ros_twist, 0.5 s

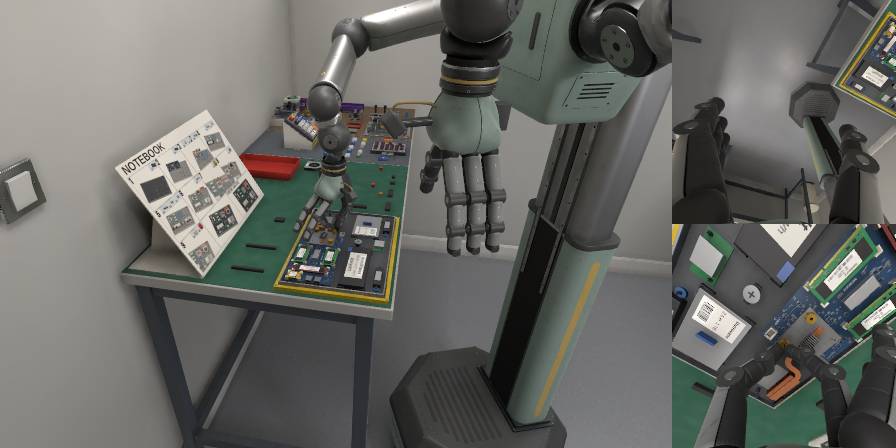R 464 -123 51, 0 0 -100, 91 42 0, 0, tips 0 -10 145, 23 96 134, 0 8 146, -23 97 134. L 398 362 359, 0 0 -100, 1 -100 0, 126, tips 0 76 145, 23 -74 147, 0 -74 147, -23 -74 147. Base. Camera 615 798 620, -14 -84 -52, -99 17 0

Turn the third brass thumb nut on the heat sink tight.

right_twist: {linear: {x: 0.001, y: 0.002, z: 0.002}, angular: {x: 0.01, y: 0.00, z: 2.07}}
right_gripper: {position: 0.000}
right_thumb: {thumb_x: 0.000, thumb_y: 0.011, thumb_z: -0.001}
right_index: {index_x: 0.000, index_y: 0.005, index_z: -0.005}
right_middle: {middle_x: 0.000, middle_y: -0.011, middle_z: 0.000}
right_ring: {ring_x: 0.000, ring_y: 0.000, ring_z: 0.000}
left_twist: {linear: {x: -0.001, y: 0.000, z: 0.000}, angular: {x: 0.00, y: 0.00, z: 0.00}}
left_gripper: {position: 0.126}
left_thumb: {thumb_x: 0.000, thumb_y: 0.000, thumb_z: 0.000}
left_index: {index_x: 0.000, index_y: 0.000, index_z: 0.000}
left_middle: {middle_x: 0.000, middle_y: 0.000, middle_z: 0.000}
left_ring: {ring_x: 0.000, ring_y: 0.000, ring_z: 0.000}
cmd_vel: {linear: {x: 0.000, y: 0.000}, angular: {z: 0.000}}
